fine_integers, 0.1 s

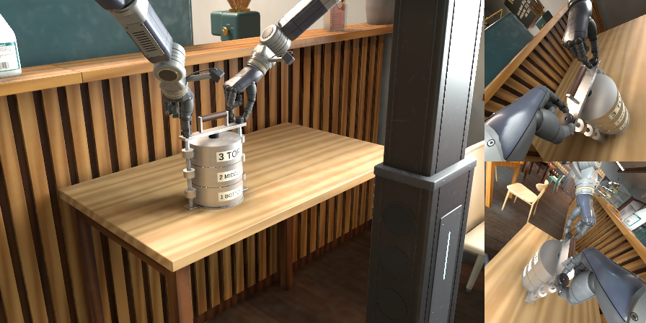R 481 -91 216, 2 11 -99, 16 98 11, 11, tips 14 29 124, 15 66 126, 7 45 63, -10 41 57, -22 41 51. L 487 82 217, 9 -8 -99, -74 66 -12, 12, tips 16 -27 124, 16 -63 125, 7 -45 63, -10 -42 57, -22 -41 51. Base. Camera -528 814 579, 70 -63 -34, -68 -74 -2
48092,-9061,21646,2586,31172,1693,1106,1437,2906,12402,1484,6550,12566,696,4473,6301,-1005,4135,5658,-2164,4073,5141,48708,8176,21708,-12577,28177,-1687,1153,1631,-2743,12408,1594,-6331,12497,677,-4461,6298,-1027,-4160,5667,-2163,-4146,5144,0,0,0

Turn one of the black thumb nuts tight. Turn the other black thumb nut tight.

48295,-9027,21632,9066,29671,1797,0,1624,4587,11909,1796,4591,11951,695,4483,6228,-1041,4266,5584,-2127,4077,5126,48956,8190,21655,-6504,30409,-1819,0,1641,-4518,11900,1781,-4750,11984,677,-4449,6336,-1060,-4190,5657,-2120,-4136,5161,4,8,-1
